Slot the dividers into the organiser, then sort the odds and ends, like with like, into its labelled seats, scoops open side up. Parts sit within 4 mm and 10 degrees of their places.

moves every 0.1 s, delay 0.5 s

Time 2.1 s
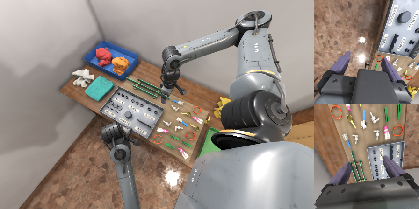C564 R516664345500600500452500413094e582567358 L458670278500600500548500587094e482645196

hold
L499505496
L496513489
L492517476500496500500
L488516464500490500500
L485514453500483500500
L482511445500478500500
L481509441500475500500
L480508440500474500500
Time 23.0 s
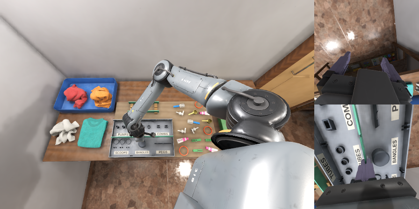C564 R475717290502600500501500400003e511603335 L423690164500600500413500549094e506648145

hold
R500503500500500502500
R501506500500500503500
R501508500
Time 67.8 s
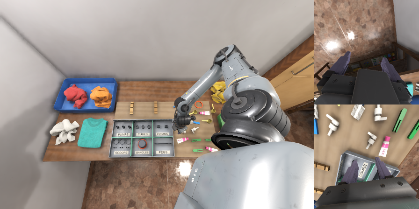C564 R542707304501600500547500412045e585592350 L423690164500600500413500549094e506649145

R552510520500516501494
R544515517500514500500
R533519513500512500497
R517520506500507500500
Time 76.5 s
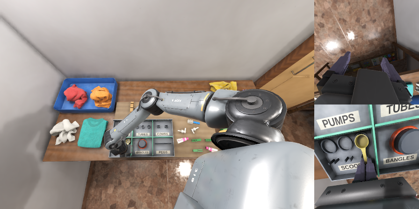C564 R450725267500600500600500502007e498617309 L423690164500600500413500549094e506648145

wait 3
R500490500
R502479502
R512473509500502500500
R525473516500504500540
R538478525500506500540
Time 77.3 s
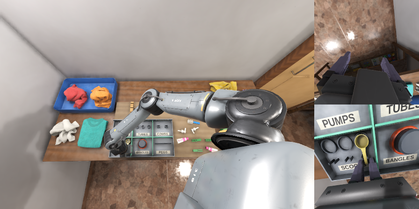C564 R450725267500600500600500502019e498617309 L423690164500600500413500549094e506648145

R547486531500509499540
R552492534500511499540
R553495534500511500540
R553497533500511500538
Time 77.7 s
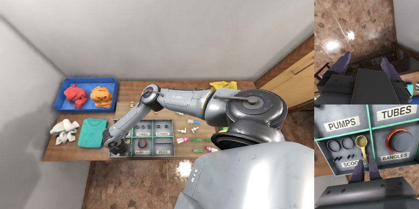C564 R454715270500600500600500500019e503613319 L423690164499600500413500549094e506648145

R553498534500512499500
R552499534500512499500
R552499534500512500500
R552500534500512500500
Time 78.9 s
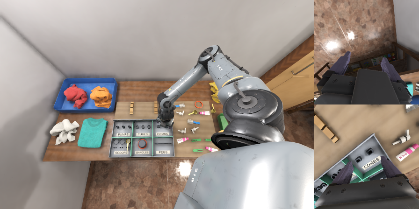C564 R521708314500600500588500452082e572594353 L423690164500600500413500549094e506649145

R552503534500511500500
R552504534501512500500
R551505533500512500500
R550506532500511500500
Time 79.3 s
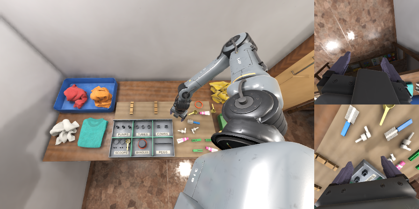C564 R544709329500600500578500437082e590580352 L423690164500600500413500549094e506648145

R547508531500510500500
R540511526500509500500
R530514520501506500500
R518516512501503500500
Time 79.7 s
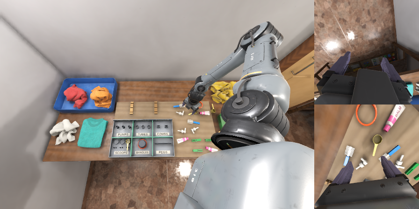C564 R567711344500600500565500424082e598571349 L423690164500600500413500549094e506648145

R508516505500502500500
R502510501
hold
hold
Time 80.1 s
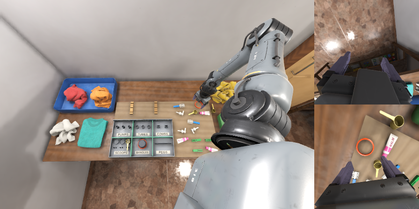C564 R586715356500600500553500415082e599572348 L423690164500600500413500549094e506648145

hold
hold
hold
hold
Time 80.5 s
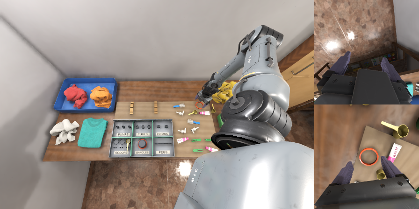C564 R590720359500600500551500414082e597576349 L423690164500600500413500549094e506648145

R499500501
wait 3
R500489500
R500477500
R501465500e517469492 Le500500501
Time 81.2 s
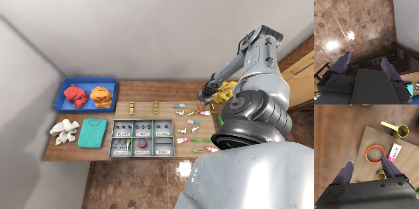C564 R589720359500600500551500414082e597576349 L423690164500600500413500549094e506648145

R500456500
R500450500
R501449500
R500457500
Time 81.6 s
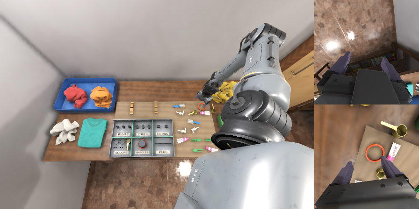C564 R590715359500600500551500414082e599571348 L423690164500600500413500549094e506648145

R499468500
R499483500
R500495500
hold
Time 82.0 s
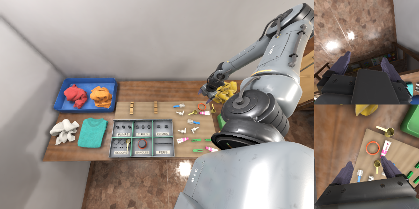C564 R590694359500600501551501414082e608553341 L423690164500600500413500548094e506649146

hold
B499500501
B497506505
B493517511
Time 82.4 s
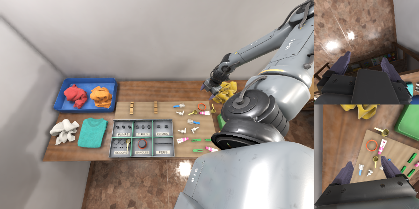C564 R589685359500600500551500414082e611546337 L423690164500600500413500549094e506649146

B488530519
B483541527
B478548533
B476553536
B475556538
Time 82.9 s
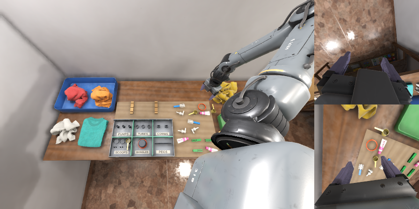C564 R588685358500600500552500415082e609546335 L423690161500600500412500548094e507649142

B475556538
B477552536
B480546532
B483538526
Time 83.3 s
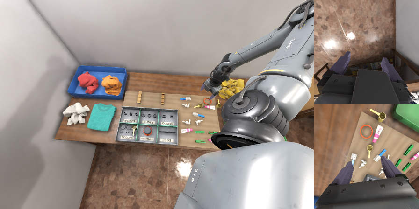C565 R584687351500600500553500415082e606548330 L421692153500600500412500547094e505650136

B488527519
B493515511
hold
hold
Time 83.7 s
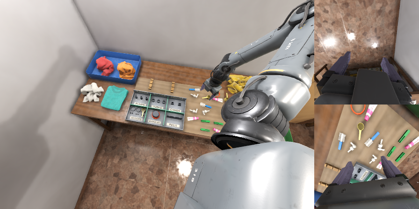C565 R585685355500600500553500415082e607546334 L423690156500600500411500546094e507648140

hold
hold
hold
hold
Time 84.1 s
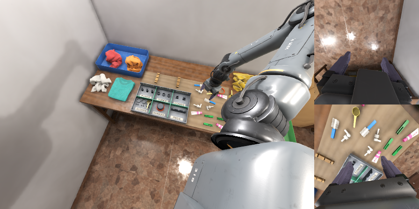C565 R588689359500600500551500414082e610550338 L422694164500600500412500548094e505652146

R504501505500502500493
R508504509500504500500
R513514515500508500500
R517525521500512500500
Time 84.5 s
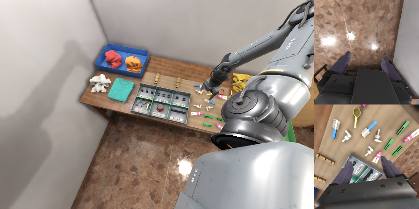C565 R588689359500600500551500414082e610550338 L422694164500600500413500548094e505652146

R520534525500514500493
R523538528500514500493
R523539528500514500493
R522537525501514500493
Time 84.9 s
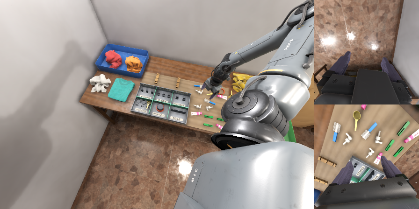C565 R592692363500600500545500411079e609553339 L422694165500600500413500548094e505652146

R518533520501513500493
R513529515500512500493
R507523509500508499493
R503517504501504499493
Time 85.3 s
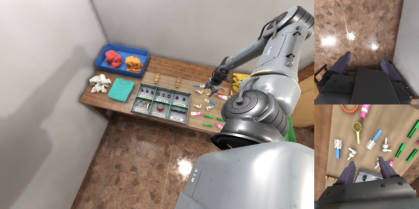C565 R601708375500600499525499403065e602568346 L422694165500600500413500548094e505652146

R502509501501502500493
R501503500500500500493
R500500500500500500493
R499500500500500500493
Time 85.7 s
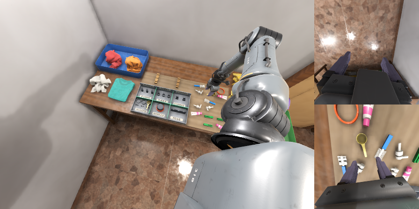C565 R607721382500600499508499400051e595583350 L422694165500600500413500548094e505652146

R500500500500500500493
R500500500500500500493
R500501500500499500494
R500505499500496500500
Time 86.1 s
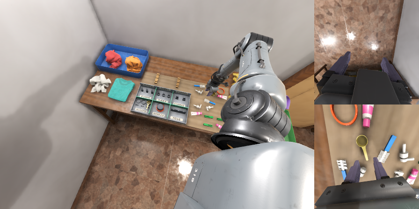C565 R608724382500600500506500400037e593585350 L422694165500600500413500548094e505652146

R500509497500494500500
R500511498
R500510500
R500508500
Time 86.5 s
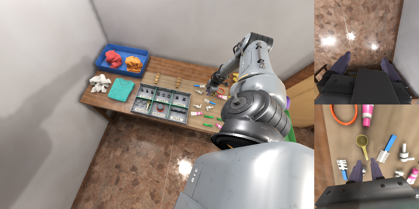C565 R608724382500600500507500400024e593586350 L422694165500600500413500548094e505652146

R500506500
hold
R500501501
R500500500501499500476
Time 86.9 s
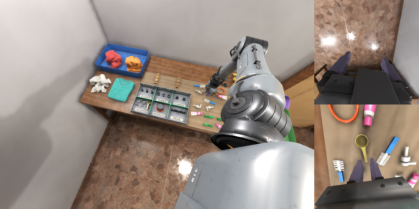C565 R608728382500600500512500401024e591590350 L422694165500600500413500548094e505652146

hold
R500500500500500500500
hold
hold
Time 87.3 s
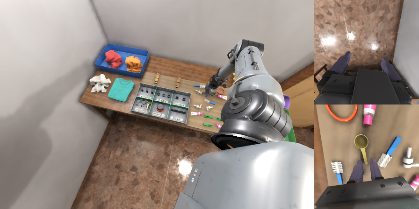C565 R608730382500600500512500401024e591592349 L422694165500600500413500548094e505652146

hold
hold
hold
R500490500
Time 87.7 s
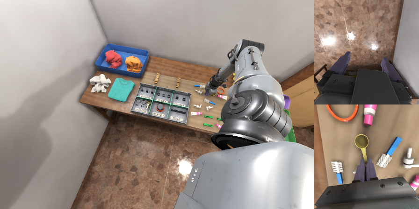C565 R607730382500600500513500401007e591592349 L422694165500600500413500548094e505652146

R499478500
R494466500500499500500
R485462497500497500500
R467467492499494500500
R451477487499490500500
R441485486499487500500
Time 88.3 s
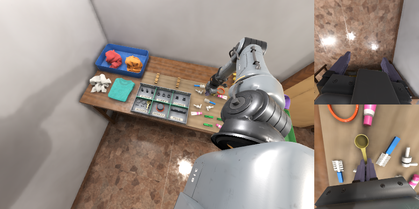C565 R607725382500600501513501401007e593586350 L422694165500600500413500548094e505652146

R439491486500485500500
R439494486500484500500
R439496485499484500500
R439497486500484500500
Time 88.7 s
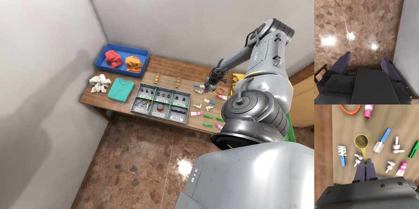C565 R594711378500600501522501402007e600572348 L422694165500600500413500548094e505652146

R439498486500484500500
R439499486500485500500
R439500486500485500500
R439501485500484500500e467520510
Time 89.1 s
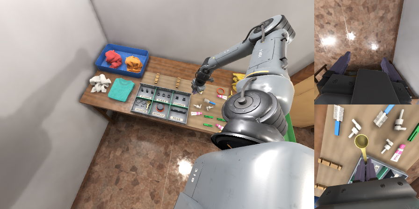C565 R567708372500600500545500411007e597573349 L422694165500600500413500548094e505652146

R439501486500484500500
R439500487500484500500
R440502485500485500500
R440503485500485500500
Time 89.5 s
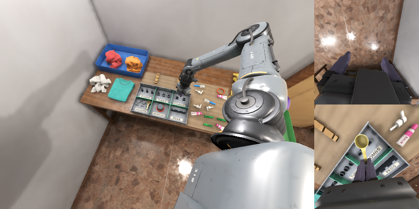C565 R540707366500600500565500424007e588581353 L422694165500600500413500548094e505652146

R439503486500484500500
R439505486500484500500
R441507486500485500500
R443511486500486501500
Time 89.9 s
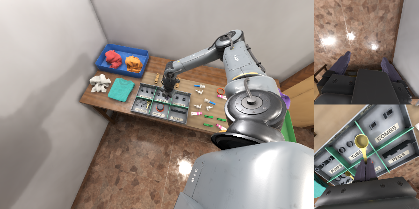C565 R513707359500600500581500442007e570590356 L422694165499600500413500548094e505652146

R448516488500488501500e448513484
R462523491500492500500
R478528495501496500500
R493528498
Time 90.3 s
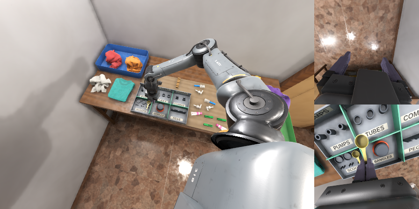C565 R486710353500600500593500463007e547598354 L422694165499600500413500548094e505652146

R499521500
R500510501
R500503500
hold
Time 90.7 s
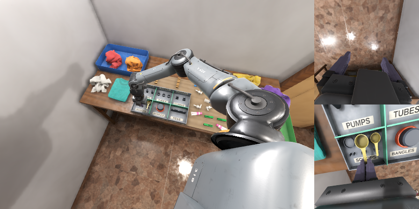C565 R469720349500600500597500476007e528605346 L421694165499600500413500548094e505652146

hold
R501499500499500500500
R501500500
R500504501
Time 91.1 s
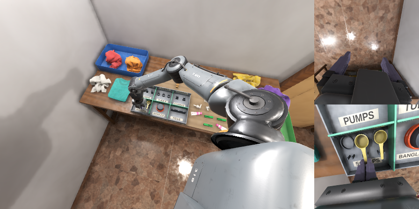C565 R468725349500600500597500476007e526609344 L422694165500600500413500548094e505652146

R500508500
R500508499
R501506500
hold
hold
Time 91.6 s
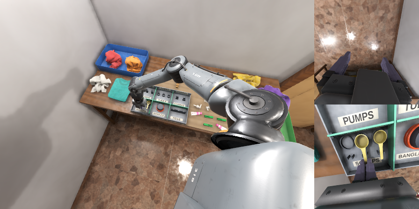C565 R468725349500600499597500476007e526609343 L422694165500600500413500548094e505652146

hold
R500500500499500500512
hold
R500500500500500500500
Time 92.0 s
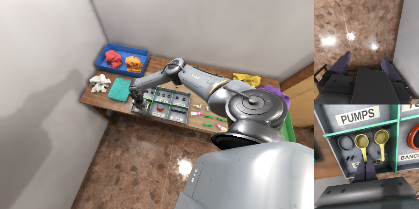C565 R469728349500600499597500476007e525611342 L422694165500600500413500548094e505652146

hold
hold
hold
hold
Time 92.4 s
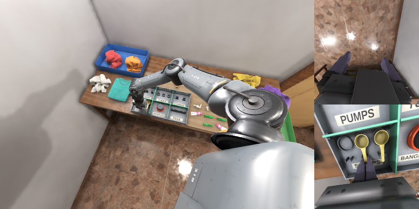C565 R469728349500600498597500476007e525611342 L422694165500600500413500548094e505652146

hold
R500490500
R502479500500498500500
R513471500500494498500
R527470498500488495523
R544476496499480493500
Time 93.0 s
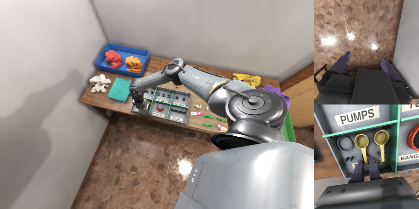C565 R469728349500600499597500476019e525611342 L422694165500600500413500548094e505652146

R557485495498475492500
R563492494497473491500
R563495494496472490500e526485510
R563498494495472490500
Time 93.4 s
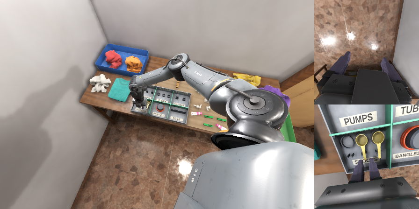C565 R472719348502600499598498482019e532603349 L422694165500600500413500548094e505652146

R563499494494472490500
R565500494492473490500
R564501495492473491500
R563501495491473491500
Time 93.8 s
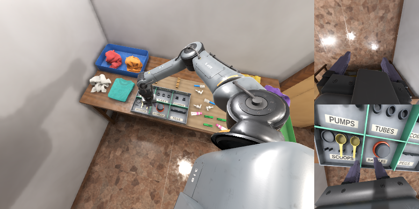C565 R497712346515599499597486521042e545596355 L422694165500600500413500548094e505652146

R563502494490474490500
R564503494489474490500e518495500
R563503494488474490500
R560505495487475491500
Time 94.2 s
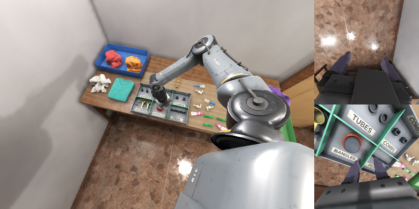C565 R526712344529596499577477560042e557593356 L422694165500600500413500548094e505652146

R557507495486476491500
R549510496488479492500
R537513497490483493500e503512496
R522515498493489496500
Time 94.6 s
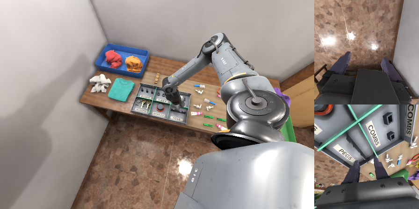C565 R554713341543590499542481588042e566591356 L422694165500600500413500548094e505652146

R509515499497496498500
R501510500499499499500
hold
hold
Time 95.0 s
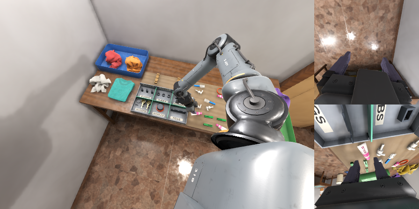C565 R578717339555583499508496600042e570594355 L422694165500600500413500548094e505652146

hold
R500507500
R499514500
R499516499
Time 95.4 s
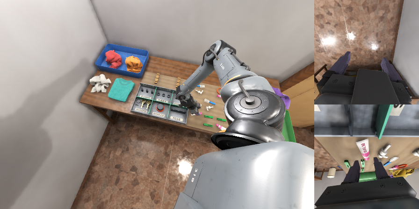C565 R581722339558582499501500600042e568598354 L422694165500600500413500548094e505652146

R500515500
R500512500
R499508500
R500504500
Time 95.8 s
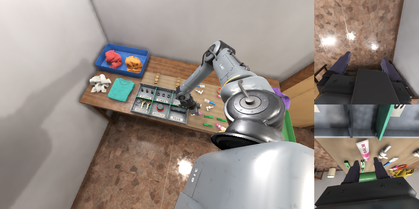C565 R582724339558582499501500600042e566600354 L422694165500600500413500548094e505652146

hold
hold
R500500500500500501479
hold
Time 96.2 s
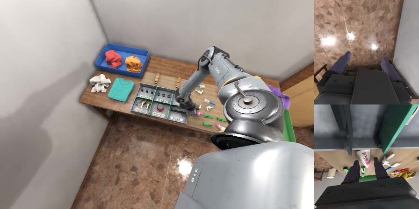C565 R581730339558582499501500600042e563604352 L422694165500600500413500548094e505652146

hold
hold
hold
hold
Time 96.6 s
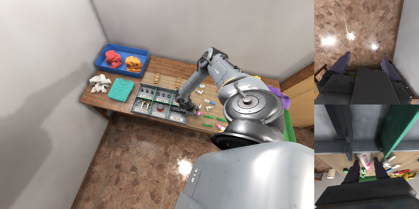C565 R581731339558582499501500600042e564604352 L422694165500600500413500548094e505652146

hold
hold
R500489500500500500494
R499477500501500500500
